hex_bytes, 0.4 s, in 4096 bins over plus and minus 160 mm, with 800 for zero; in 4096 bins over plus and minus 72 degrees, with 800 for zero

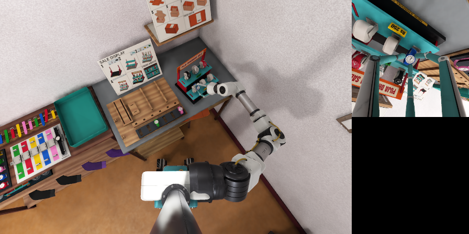R 164 1042 636, -46 74 49, -74 -2 -67, 29, tips 0 -22 199, 18 10 198, -18 10 199. Base. Camera 1155, 0 93 36, 100 1 0

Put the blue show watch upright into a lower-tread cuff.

7FD85780E800800800EA6800800800800800800800800800800800800
